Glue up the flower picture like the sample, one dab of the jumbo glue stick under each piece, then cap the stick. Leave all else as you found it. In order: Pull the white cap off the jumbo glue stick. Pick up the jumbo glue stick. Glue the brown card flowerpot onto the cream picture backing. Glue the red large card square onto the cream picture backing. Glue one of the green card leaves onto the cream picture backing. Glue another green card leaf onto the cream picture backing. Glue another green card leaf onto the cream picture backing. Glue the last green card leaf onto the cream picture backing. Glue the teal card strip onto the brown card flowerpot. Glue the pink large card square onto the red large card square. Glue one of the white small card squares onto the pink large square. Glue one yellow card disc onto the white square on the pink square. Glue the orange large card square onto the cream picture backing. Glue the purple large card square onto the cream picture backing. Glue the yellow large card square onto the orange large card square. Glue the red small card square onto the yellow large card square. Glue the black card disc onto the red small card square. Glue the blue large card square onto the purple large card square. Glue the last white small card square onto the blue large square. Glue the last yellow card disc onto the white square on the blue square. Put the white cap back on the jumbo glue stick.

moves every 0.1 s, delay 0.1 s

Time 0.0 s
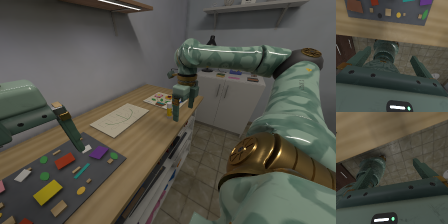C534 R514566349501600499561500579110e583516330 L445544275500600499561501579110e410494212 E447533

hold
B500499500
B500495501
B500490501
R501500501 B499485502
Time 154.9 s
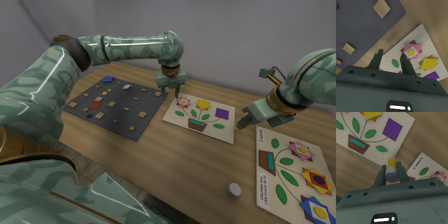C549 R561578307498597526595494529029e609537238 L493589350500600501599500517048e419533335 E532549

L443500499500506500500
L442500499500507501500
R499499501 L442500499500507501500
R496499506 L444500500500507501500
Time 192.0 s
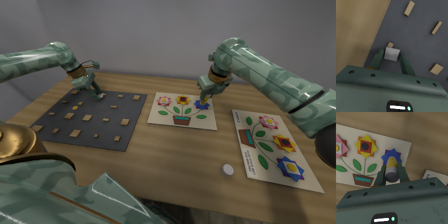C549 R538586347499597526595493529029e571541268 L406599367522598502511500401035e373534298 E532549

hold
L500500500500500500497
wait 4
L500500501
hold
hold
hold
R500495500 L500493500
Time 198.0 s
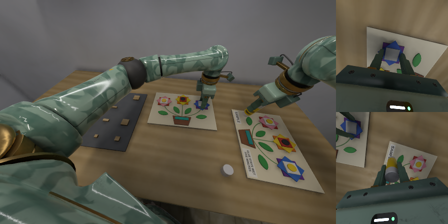C549 R576578323499597526595494529029e605540243 L539599350500600500484500401044e468545332 E532549

hold
hold
L500493500
L498485499
L491481499500498500500
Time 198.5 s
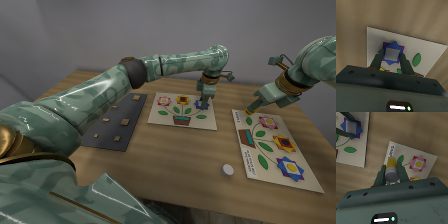C549 R576578322499597526595494529029e605540243 L539597350500600500484500401044e468544333 E532549

L481482498500496500492
L467486498500494500500
L454489498500492500500
L447492498500491500500
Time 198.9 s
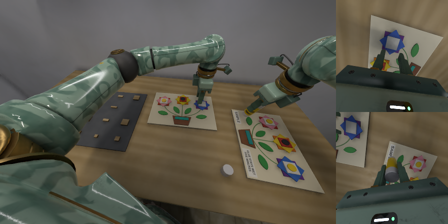C549 R576578323499597526595494529029e605540243 L528590350500600500491500400036e454540337 E532549

L445494498499490500500
L445498498499491501500
L444500497499491501500
L443500497499491500500
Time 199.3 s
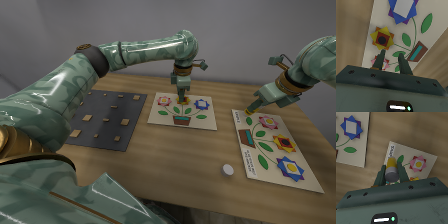C549 R576578323499597526595494529029e605540243 L505588349500600501505501400036e430538337 E532549

L444499498499491500500
L445499498499491501500
L445500498500491501500
L444500497500490501500
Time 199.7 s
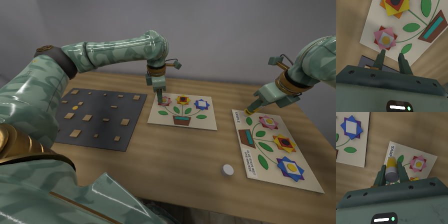C549 R576578323499597526595494529029e605540243 L481588349501600500518500402036e408538330 E532549

L444500497499490501500
L444500498499491500500
L445500498500491500500
L444500498500491501500
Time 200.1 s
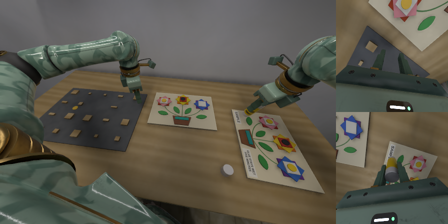C549 R576578323499597526595494529029e605540243 L457588348501600500532500405036e388537317 E532549

R499499500 L445499498500491501500
R493499504 L444500498500491500500
R485499508 L445500498500491500500
R473499516 L444500498499491501500
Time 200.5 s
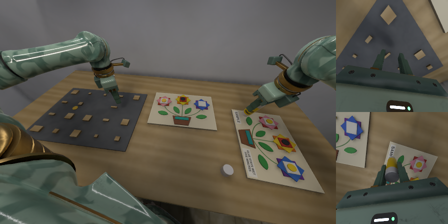C549 R574578324499597526595494529029e603540245 L433588348501600500545500411036e375535301 E532549

R463499522500500500500 L444500498499491501500e481499464
R457500526 L445501498500491500500e484501465
R457501526 L446503498500491500500e488499469
R457502525 L446505498500491501500e491500474
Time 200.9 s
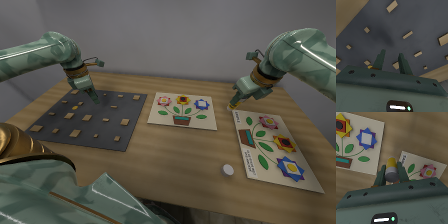C549 R559578334499597525595494529029e590538258 L409589347501600500557499418036e368534286 E532549

R458504525 L448508498500491501500e493502477
R463505522 L454509498500491501500e495502482
R471505517 L465509498500493501500e497502488
R482504511 L478506499501495501500
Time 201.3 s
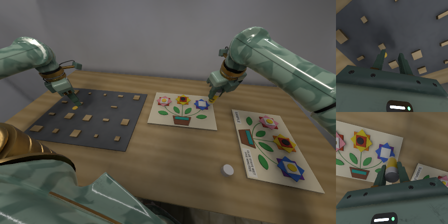C549 R544580343499597525595494529029e577538265 L390592347500600499566499425036e366535279 E532549

R492502505 L489503500501497500500
R498501501 L497501499
L500500499
R500499499
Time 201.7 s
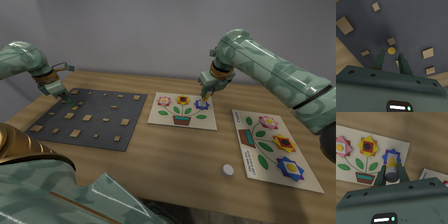C549 R538582346499597526595494529029e571538268 L384594347500600500570500428036e365536277 E532549

hold
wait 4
L500503500
R500500500 L499507500
R500503500 L499510500
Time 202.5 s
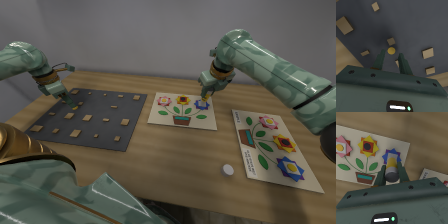C549 R538581346499597526595494529029e571538268 L384595347500600500570500428036e365536277 E532549

R499507500 L500510500
R500509500 L500509500
R500509500 L499508500
hold
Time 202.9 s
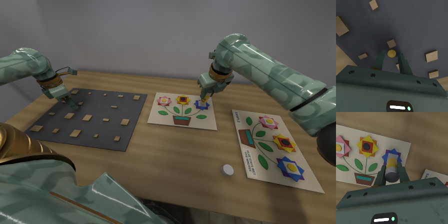C549 R538585347498597526595494529029e571540268 L384599347500600500570500428036e365536278 E532549

R500502499 L500501499
hold
L500500500500500500485
hold
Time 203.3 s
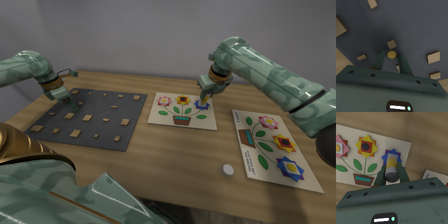C549 R538585347499596526595493529029e571540268 L384600347500600500570500428036e365536278 E532549

hold
hold
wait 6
R500495500 L500492500
R500488498 L502485500
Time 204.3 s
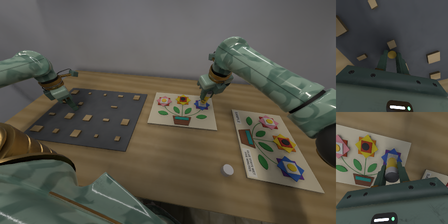C549 R538585347499597526595494529029e571540268 L384600347500600500570500428023e365536278 E532549

R504484491 L509481500e500499501
R509486482 L518480499e501499504
R516490470 L534482500500501500500e503496511
R523494458 L547486501e505496518
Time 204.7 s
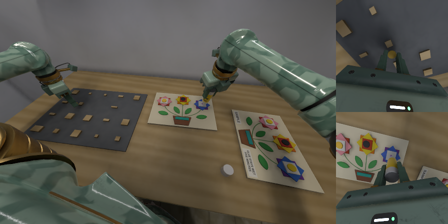C549 R541579341499596526595493529029e580538264 L389592347500600500570500428023e366535280 E532549

R527496451 L554490501499502500500e507496524
R526498451 L555494501e509499528
R522500457 L556498501500501500500e513502533
R518500466 L556499502500501500500
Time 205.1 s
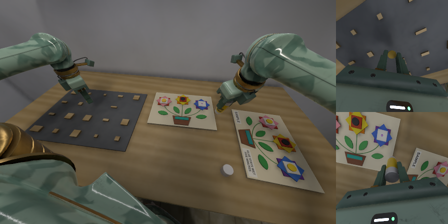C549 R551578322499596527595493529029e599538250 L412589348500600500568500427023e370534292 E532549

R512500478e515503485 L555499501500502500500
R506499489 L556500501
R502500496 L555500501500501499500
L555500501500501499500
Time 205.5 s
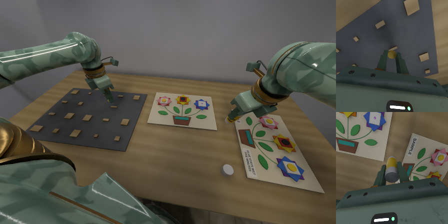C549 R556578314498597526595494529029e603538245 L437589348499600500567501425023e380536308 E532549

L556499501500502499500
R500499499 L556499501
L556499501500501500500
L555499501500501500500
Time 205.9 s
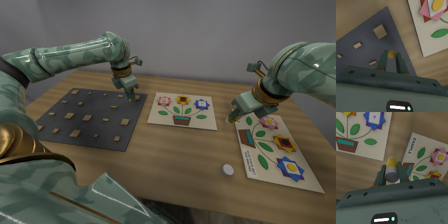C549 R556578313499597526595494529029e603538245 L461589349499600500565500424023e397538324 E532549

L556499501500502499500
L555499501
L555499501
L555499501500501500500
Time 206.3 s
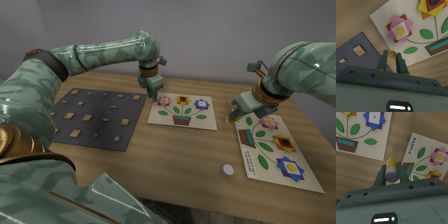C549 R556578313499597526595494529029e603538245 L485589349499600500564500423023e418539334 E532549

L556500502500502500500
L555500502501502499500
L554501502
L555503502501501499500
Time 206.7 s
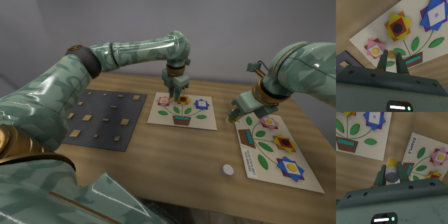C549 R556578313499597526595494529029e603538245 L509589349499600499562500421023e442539338 E532549

L553506502501502499500
L549508501
L540509502500501499500
L530509502
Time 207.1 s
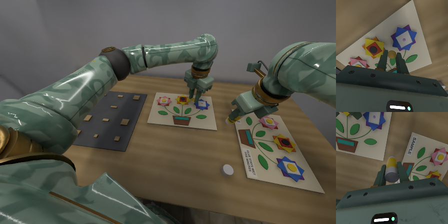C549 R556578313499597526595494529029e603538245 L532592349499600499560500420023e463541334 E532549

L517507502501501499500
L508505501
hold
hold
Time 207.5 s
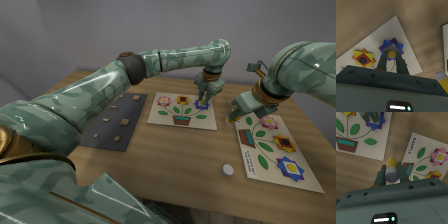C549 R556578313498597526595494529029e603538245 L539595350500600500560500420023e469542333 E532549

hold
hold
hold
hold
L499504500
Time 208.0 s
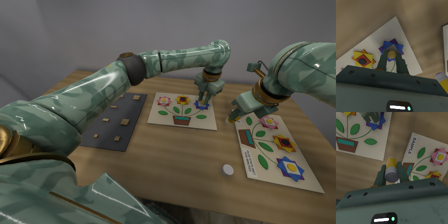C549 R556578313498597526595494529029e603538245 L539595350500600500560500420023e468542333 E532549

L499508500
L499508500
L500504500500500500509
hold
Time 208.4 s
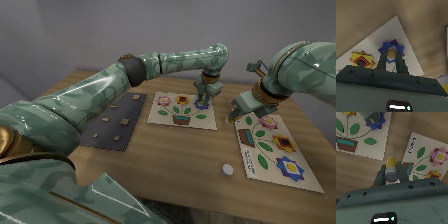C549 R556578313498597526595494529029e603538245 L538598350500600500560500420031e468544333 E532549

hold
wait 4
L499500500500500500488
hold
hold
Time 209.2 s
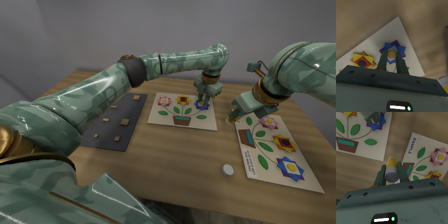C549 R556578313498597526595494529029e603538245 L538598350500600500560500420023e468544333 E532549

L500500499
L500500499500500500497
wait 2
L500500498
L501500498
L501500498
L501500498
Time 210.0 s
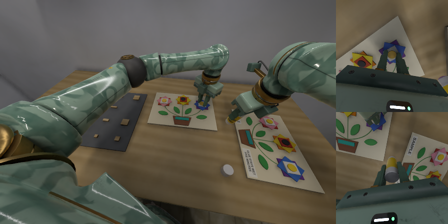C549 R556578313498597526595494529029e603538245 L539598350499600500560500420023e469544333 E532549

L501500498
L501500498500500500509
hold
hold
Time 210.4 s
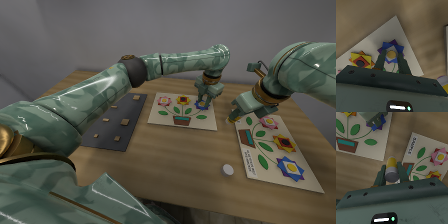C549 R556578313498597526595494529029e603538245 L539598349499600500560500420032e469544332 E532549

hold
R499496499e500492499 L499497500
R499489499e499477496 L499489500e499489497
R499479499e497465493 L499479499501500499500e499480494
R499473498e495461492 L499472498e501476491
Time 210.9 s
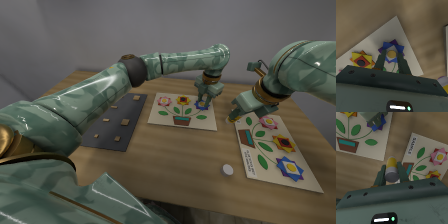C549 R556577314499597526595494529029e603531244 L539597350500600500560500420032e469541332 E532549

R499473498e494464492 L499472499e503477490
R500477500e494469493 L500477500e504480489
R501480500e494472494 L501480500e504482489
R500483500e494476494 L500484499e505485489
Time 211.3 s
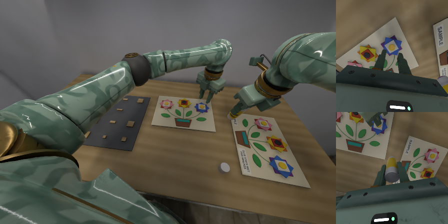C549 R559576318499597526595494529029e603527246 L542596355500600500560500420032e473542332 E532549

R500490500e495483496 L500492499500500500500e505491489
R500498500e498493498 L500499500e504499495
hold
hold
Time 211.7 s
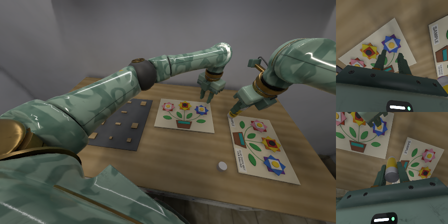C549 R561579321498597526595494529029e604529248 L544599357500600500560500420032e477547332 E532549

L499497500500500500500
hold
R502498498 L500499496500499500500
R507499495 L501500489500497500500
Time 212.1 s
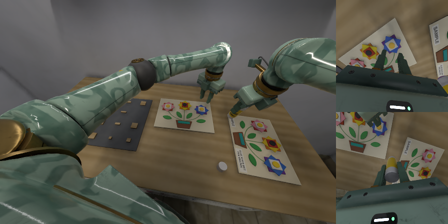C549 R561579321499597526595494529029e604528247 L544599357500600500560500420032e476546332 E532549

R516499489 L501499477500494500518
R526499483 L502498463500491500500
R535499478 L503499454500489500500
R541499474 L503500450500489500500
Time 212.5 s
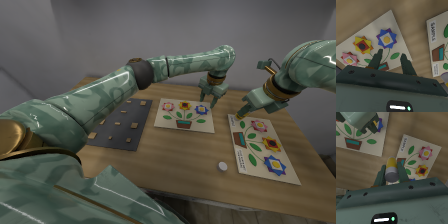C549 R569578316498597526595494529029e611529238 L544599345500600500568500427050e473546333 E532549

R540499474 L503499449499489500500
R537500476 L503499449499489500500
R529500481 L503499450499489500500
R520499487 L503500449499489500500
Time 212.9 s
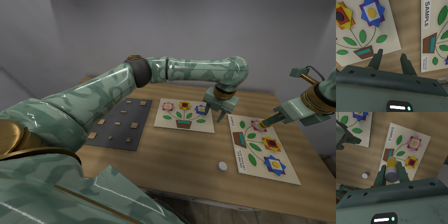C549 R586579305498597526595494529029e618531224 L545599323500600501579500439050e474543333 E532549

R511499493 L502501449499490500500
L502504450499490500500
L503507450499489500500
L504510451500489500500e522502488
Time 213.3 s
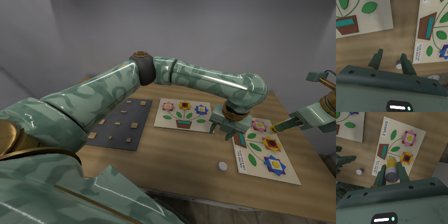C549 R590579302498597526595494529029e619532221 L546600302500600500588500452050e481541330 E532549

L503512455500490500500e521505487
L502512462499491500500e518505488
L501510474499493500500
L500508485499495500500
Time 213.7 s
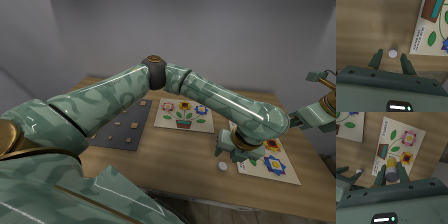C549 R590579302499597526595494529029e619532221 L547605284500600500594500466050e489542324 E532549

L500504493
hold
L499500499500500500500
hold
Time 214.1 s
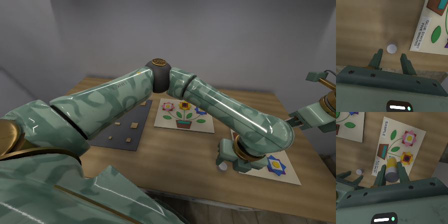C549 R590579302499597526595494529029e619532221 L547607281500600500595500469050e489543324 E532549

hold
L500499500
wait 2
L500505501
L500512503
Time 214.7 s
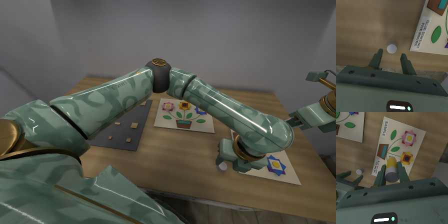C549 R590579302499597526595494529029e619532221 L547608281500600500595500469050e489544324 E532549

L499517503
L499520502
L500518501
L500514500
